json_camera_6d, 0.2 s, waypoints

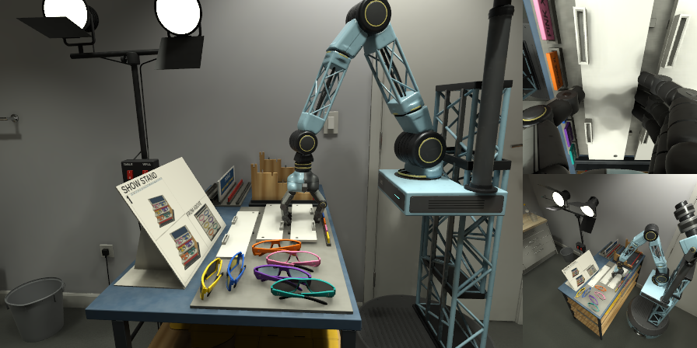R 151 159 1195, 2 98 22, -99 0 12, 77, tips 0 -51 176, 30 49 178, 0 49 178, -30 49 178. Base. Camera 452, -3 -98 -22
{"arm": {"position": [0.151, 0.159, 1.195], "rotation": [-0.114, 0.221, -0.969, -0.993, -0.003, 0.116], "gripper": 0.077, "thumb": [0.000, -0.051, 0.176], "index": [0.030, 0.049, 0.178], "middle": [0.000, 0.049, 0.178], "ring": [-0.030, 0.049, 0.178]}, "base": [0.000, 0.000, 0.000]}

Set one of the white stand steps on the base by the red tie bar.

{"arm": {"position": [0.150, 0.126, 1.188], "rotation": [-0.114, 0.222, -0.968, -0.993, -0.005, 0.116], "gripper": 0.063, "thumb": [0.000, -0.020, 0.169], "index": [0.030, 0.032, 0.176], "middle": [0.000, 0.032, 0.176], "ring": [-0.030, 0.032, 0.176]}, "base": [0.000, 0.000, -0.001]}
